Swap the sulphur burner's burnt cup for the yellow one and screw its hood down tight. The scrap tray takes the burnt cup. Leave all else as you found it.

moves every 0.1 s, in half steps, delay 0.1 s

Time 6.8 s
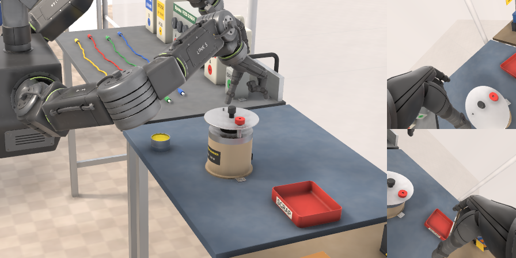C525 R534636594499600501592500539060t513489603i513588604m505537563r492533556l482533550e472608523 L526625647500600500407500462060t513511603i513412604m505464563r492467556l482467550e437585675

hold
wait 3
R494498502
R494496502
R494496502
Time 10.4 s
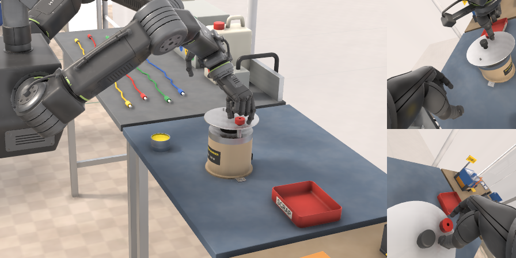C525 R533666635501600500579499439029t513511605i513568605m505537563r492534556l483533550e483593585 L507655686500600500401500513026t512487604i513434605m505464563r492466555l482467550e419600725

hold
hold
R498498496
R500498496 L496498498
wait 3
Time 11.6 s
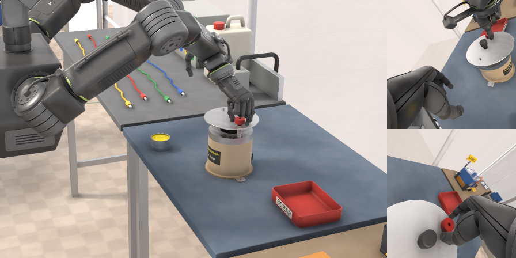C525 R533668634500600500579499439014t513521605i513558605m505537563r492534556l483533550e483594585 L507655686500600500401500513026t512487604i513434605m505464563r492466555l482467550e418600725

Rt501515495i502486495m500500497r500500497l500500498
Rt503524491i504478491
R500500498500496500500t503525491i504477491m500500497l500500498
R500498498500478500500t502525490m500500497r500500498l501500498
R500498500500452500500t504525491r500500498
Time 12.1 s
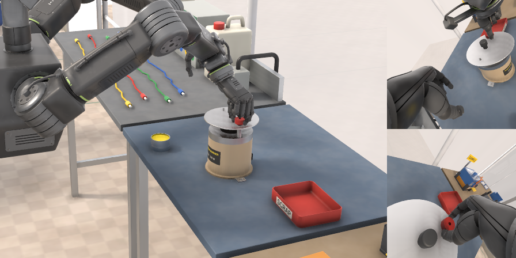C525 R533668634500600500580499439010t512523604i517554605m505537560r492534553l482533548e483594585 L507655686500600500401500513026t512487604i513434605m505464563r492466555l482467550e418600725

R502498502500418500500t510524491i493480491m500500497r500500498l501500498
R500498502500390500500t514523491i491481490r500500498l500500498e526532383
R500498500502372500500t517523491i494479490m500500497r500500498e538566354
R498498494502366500500i502479491r500500498l500500498e536590346
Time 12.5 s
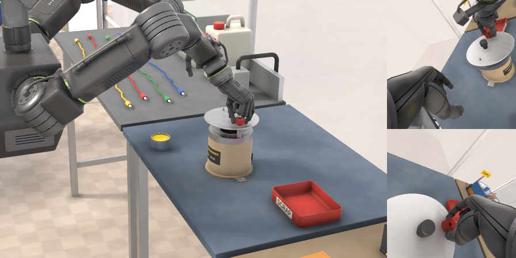C525 R533668635500600499598500481009t510524604i513555605m505537556r492534551l483533546e486597569 L507655687500600500401500513026t512487604i513434605m505464563r492466555l482467550e418600726

R500496494502362498500t509525490m500500498r500500498
R500498500502362498500t502524490m500501498l500501498
R500498504502360496500t497523491r500501498
R500498504502360496500
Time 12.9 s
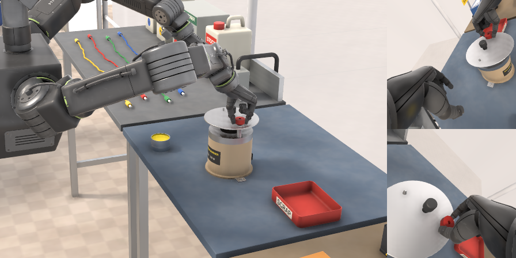C525 R533668634498600499585502553009t520525604i512556605m505537554r492534548l482533544e489609550 L507655686500600500401500513026t512487604i513434605m505464563r492466555l482467550e419600725

R500498502504362498500t498522492i505476491l500501499
R502498502504362498500
R500498502504360500500t499522491r499501500
R498498502504366500500e530554564
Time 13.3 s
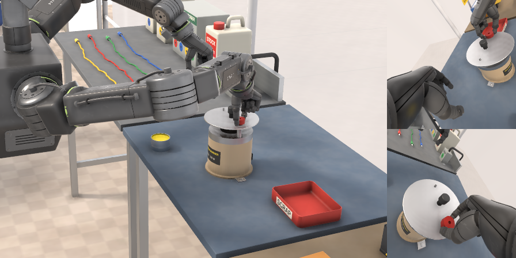C525 R534668634500600498533502594009t518525604i512556605m505538553r492535547l482535543e491619548 L507655686500600500401500513026t512487604i513434605m505464563r492466555l482467550e418600726

R496498502506402500500t497522491i505476490
R496498500504442500500
hold
L496498498
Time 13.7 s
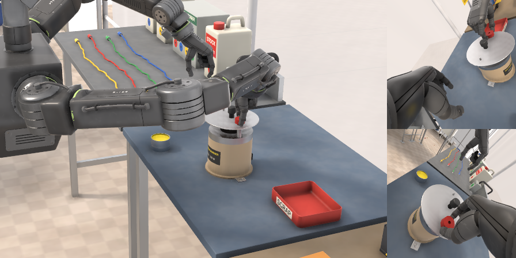C525 R534668635500600500475500597009t518525604i512556605m505538553r491535547l482535543e495626555 L507655686500600500401500513026t512487604i513434605m505464563r492466555l482467550e418600725

R498498498500498500500t497522492r500501499
hold
hold
R498498498t499511496i502487496
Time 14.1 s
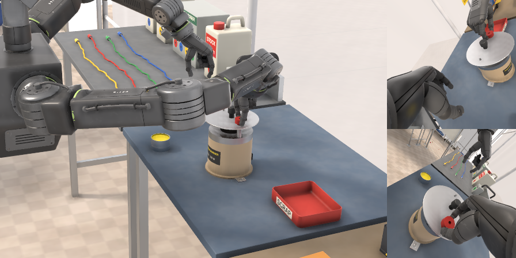C525 R534668635500600500471500596010t515525604i512556605m505538553r491536547l482535542e495626556 L507655686500600500401500513026t512487604i513434605m505464563r492466555l482467550e418600725

R498496498t501500500i499500500r500499500
R496496498t501499500i500501500
R494496498500508500500t501499500i500501500
R494496500500542500500t500498500i500501500e490480473
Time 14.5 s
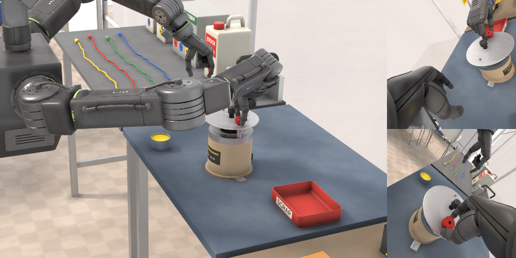C525 R534667635500600500471500596012t516523604i512559605m505538553r492535547l482535542e495626556 L507655686500600500401500513026t512487604i513434605m505464563r492466555l482467550e418600725

R494496500500580500500t500497500i500502500
R494496500500610500500t499490500i500508500m500499503r500499503l500499502
R494496500502624500500t498485500i500513500m500499506l500499504e470430464
R494496502504628500500t498482500i501517500m500498506r500499506
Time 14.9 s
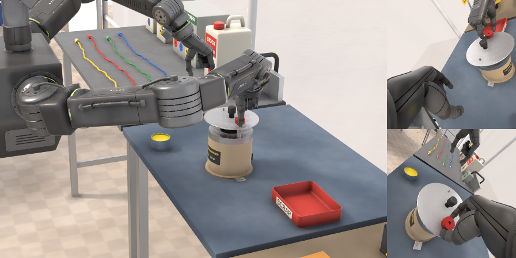C525 R533667634500600498505502600017t516520604i512561605m505537553r492535547l482535543e493621550 L507655686500600500401500513026t512487604i513434605m505464563r492466555l482467550e418600725

R494498502504630500500t498486500m500500505l501499505e477422513
R496498502504630500500m500500504
R498496502504626498500t499496500i500502500r500500502l501499503
R500494502504592496500r500500502
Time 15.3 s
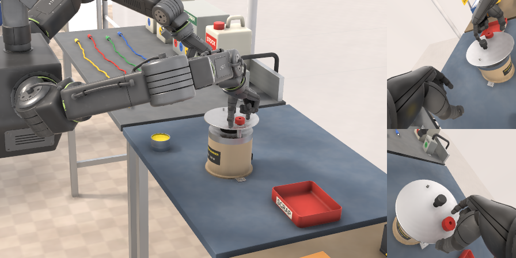C525 R533668634499600499576502566043t513502604i513578605m505536561r492534553l482533549e488607551 L507655686500600500401500513026t512487604i513434605m505464563r492466555l482467550e419600725

R500494502502554496500l500500501
hold
hold
hold
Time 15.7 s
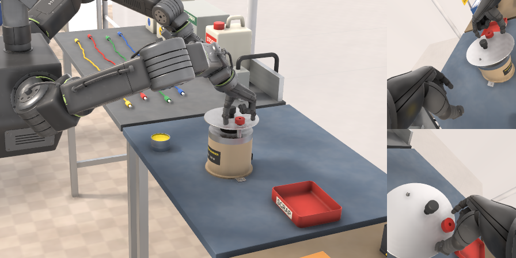C525 R533667635500600500592500539044t513500604i513578605m505536562r492534555l482533550e488604555 L507655686500600500401500513026t512487604i513434605m505464563r492466555l482467550e418600725

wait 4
R498500500
hold
hold
R473502490
R451504483
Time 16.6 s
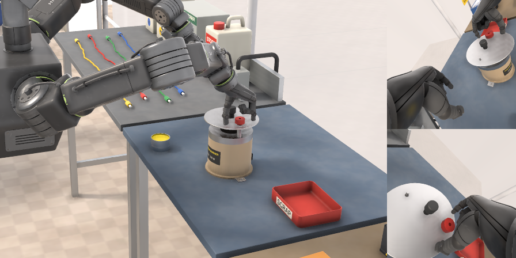C525 R533667635500600500592500538044t513500604i513578605m505536562r492534555l482533550e488604555 L507655686500600500401500513026t512487604i513434605m505464563r492466555l482467550e418600725

R445504490
R452502505
R457500509
R460500505i500495501
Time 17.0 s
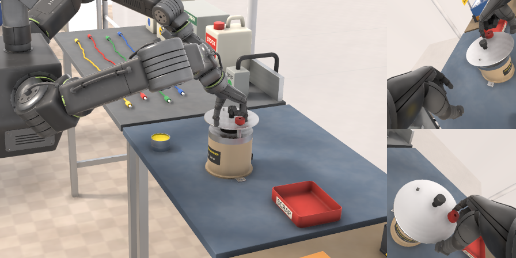C525 R526668634501600500592499538047t513500604i513584604m505536562r492534555l482533550e487603553 L507655686500600500401500513026t512487604i513434605m505464563r492466555l482467550e418600725

R463498490i500492501
R470498474i500491501
R484498463i499490501
R501498458
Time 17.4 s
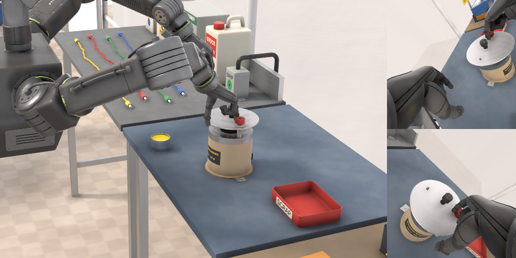C525 R520668633501600500592499539044t513501604i515578605m505536562r492534555l482533550e486603550 L507655687500600500401500513026t512487604i513434605m505464563r492466555l482467550e418600726

R518500463
R528500476i500502500e505526480
R532500494i500505500e512526497
R531500510
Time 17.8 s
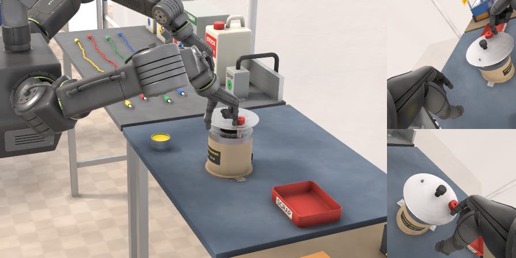C525 R523668627500600500592500538041t513500604i513572606m505536562r492534555l482533550e486606545 L507655686500600500401500513026t512487604i513434605m505464563r492466555l482467550e419600725

R525500524i500509499
R514502537i501511499
R497500542i502513498
R479498545i503509499
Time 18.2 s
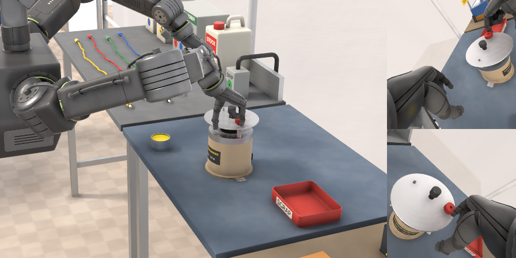C525 R527668629500600500593500537044t513501604i510579605m505536562r492534555l482533550e488607549 L507655685500600500401500513026t512487604i513434605m505464563r492466555l482467550e419600725

R464496532i504502500
R457496511i504497501
R463496490i502495501
R474498474i501494501
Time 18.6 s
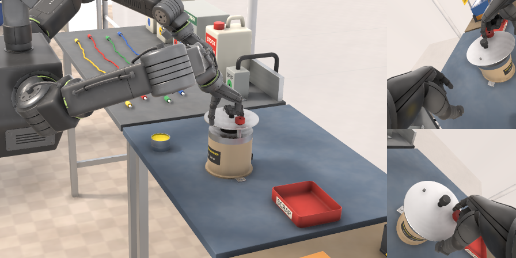C525 R523668635500600500592500538048t513500604i514585604m505536562r492534555l482533550e488606552 L507655687500600500401500513026t512487604i513434605m505464563r492466555l482467550e418600726

R490500465i499495501e490500471
R502500462i499495501
R518500463i497495501
R530502470i495498500
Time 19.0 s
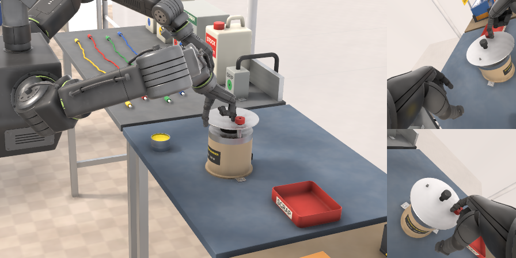C525 R520667630501600500592499539043t513500604i518577606m505536562r492534555l482533550e486606546 L507655687500600500401500513026t512487604i513434605m505464563r492466555l482467550e418600726

R537502488
R536502506i496505499
R524502526i496508499
R514500537i498511498
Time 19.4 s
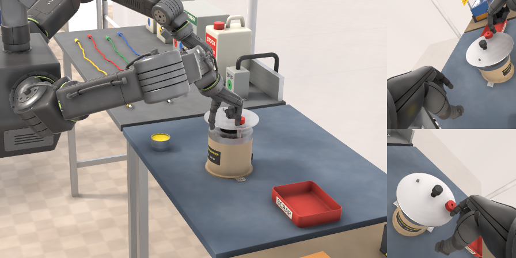C525 R525667627500600500592500538040t513500604i512570606m505536562r492534555l482533550e487607547 L507655686500600500401500513026t512487604i513434605m505464563r492466555l482467550e419600725

R495500542i500511498
R479498543i501507499
R464496530
R459496511i503496502e497490510
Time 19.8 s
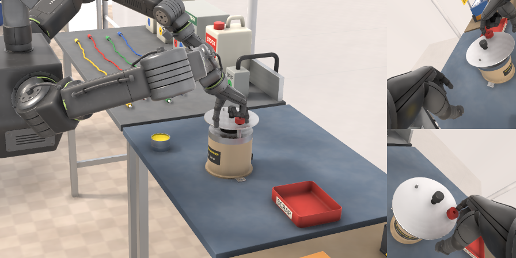C525 R526668633500600500593500538048t513500604i509586603m505536562r492534555l482533550e488606551 L508655686500600500401500513026t512487604i513434605m505464563r492466555l482467550e418600726

R463496490i503493502e493492491
R472498474i503490502e489496479
R486500465i501488502
R501500460i499488502
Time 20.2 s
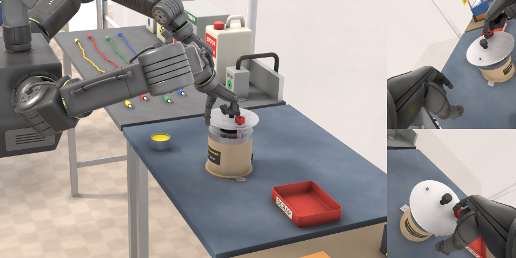C525 R520667633501600500592499539047t513501604i516584604m505536562r492534555l482533550e487605549 L507655687500600500401500513026t512487604i513434605m505464563r492466555l482467550e418600726

R518500463i498491501
R530500472i497497500
R535500490i497500500
R532500508i497504500
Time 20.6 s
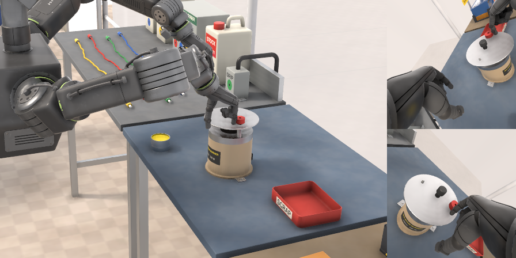C525 R522667628500600500592499539040t513500604i515571606m505536562r492534555l482533550e486607545 L507655686500600500401500513026t512487604i513434605m505464563r492466555l482467550e418600725

R524500526i497507499
R512502537i498510499
R497500542i500513499
R479500545i501513499
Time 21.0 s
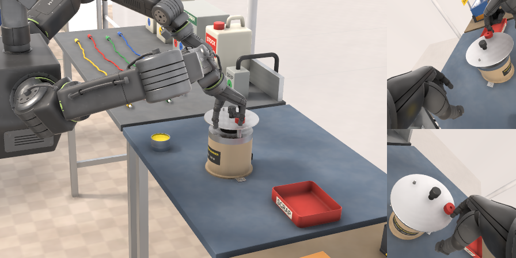C525 R527667629500600500593500537042t513501604i510573606m505536562r492534555l482533550e487607549 L507655685500600501401500513026t512487604i513434605m505464563r492466555l482467550e419600725

R464498536i503505499e502486524
R457496517i504498501
R460496491i503494501
R472498472i502494501
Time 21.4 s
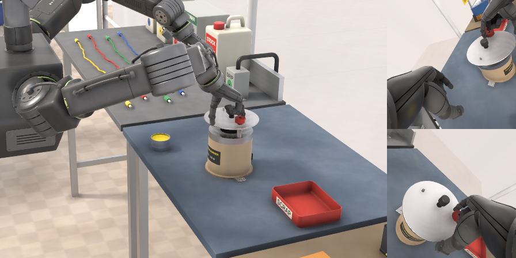C525 R523668635500600500593500538048t513500604i512586604m505536562r492534555l482533550e488605552 L507655687500600500401500513026t512487604i513434605m505464563r492466555l482467550e418600726

R488500463i500493501
R504500462i499495501
R518500465i497496501
R530500474i496499500
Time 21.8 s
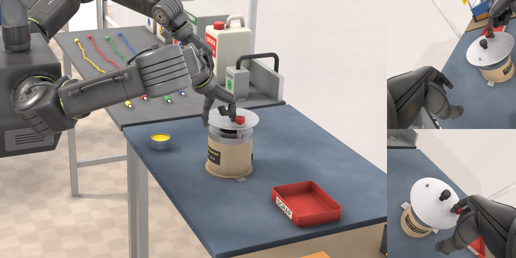C525 R520667630500600500592499539043t513500604i516575606m505536562r492534555l482533550e486606546 L507655687500600500401500513026t512487604i513434605m505464563r492466555l482467550e418600725

R535500488i497502500
R536502506i497505499
R527502524i498508499
R514502537i499511499
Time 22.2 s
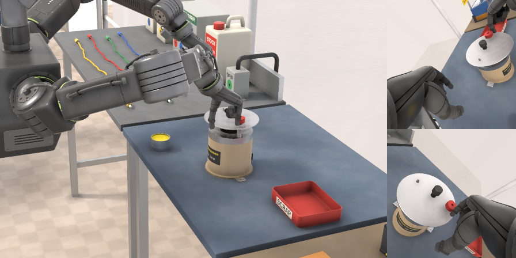C525 R525667627500600500592500538040t513501604i512570606m505536562r492534555l482533550e487607546 L507655686500600500401500513026t512487604i513434605m505464563r492466555l482467550e419600725

R495500542i501511499
R477498543i502507499e506486536
R464496530i503500500
R459496511i504496501
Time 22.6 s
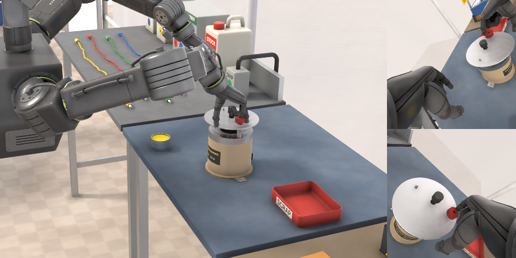C525 R526668633500600500593500538048t513500604i510586603m505536562r492534555l482533550e488606552 L508655686500600500401500513026t512487604i513434605m505464563r492466555l482467550e418600725

R462496492i503493502
R472498476i502491502
R486498465i500490502
R501498460i499490501
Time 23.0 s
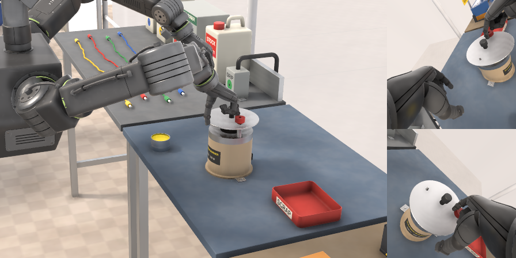C525 R520667633500600500592500539047t513501604i516583605m505536562r492534555l482533550e487605549 L507655687500600500401500513026t512487604i513434605m505464563r492466555l482467550e418600726

R518500463i498492501
R530500474i497497500
R535500490i497501500
R534502508i497504499
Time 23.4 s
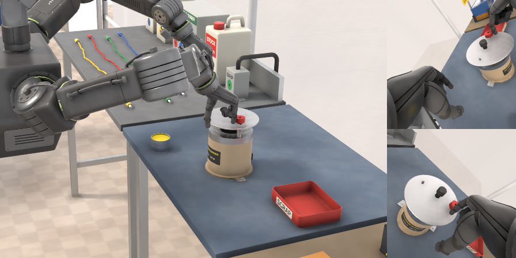C525 R523667628500600500592499539040t513500604i515570606m505536562r492534555l482533550e486607545 L507655686500600500401500513026t512487604i513434605m505464563r492466555l482467550e419600725

R525502524i497507499
R518502537i499508499
R527500542i500508500e515496547
R539500541i502503500e515498549
